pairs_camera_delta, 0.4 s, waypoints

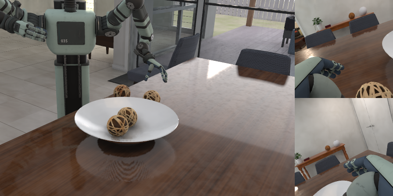R -404 -257 1285, 90 22 37, 29 32 -90, 81, tips 13 -10 103, 18 89 104, 3 90 105, -11 90 102. L 40 -94 1668, -12 97 -20, -94 -4 35, 81, tips 13 10 103, 18 -89 104, 3 -89 105, -11 -90 102. Camera 669, 5 -93 -37

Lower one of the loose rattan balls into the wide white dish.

R: position x=+0 y=+0 z=+0 rotation rx=-0.1 ry=+0.0 rz=+0.0 | L: position x=-3 y=+6 z=+3 rotation rx=+0.7 ry=+0.6 rz=+0.0
